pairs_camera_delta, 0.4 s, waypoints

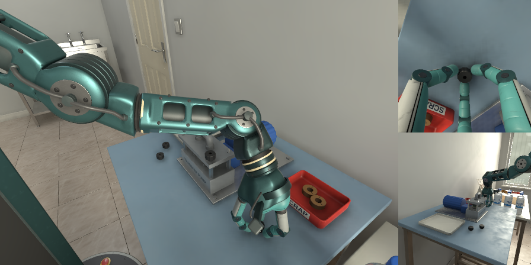R 131 202 447, 7 85 52, -60 -38 70, 28, tips 0 -21 153, 19 11 153, -20 11 152. Base. Camera 435, -6 -85 -52

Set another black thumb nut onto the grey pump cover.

position x=+0 y=+0 z=+0 grip=-20 thumb thumb_x=+0 thumb_y=+7 thumb_z=-2 index index_x=-8 index_y=-4 index_z=-2 middle middle_x=+7 middle_y=-4 middle_z=-2 | base forward=+0 left=+0 turn_left=+0.0
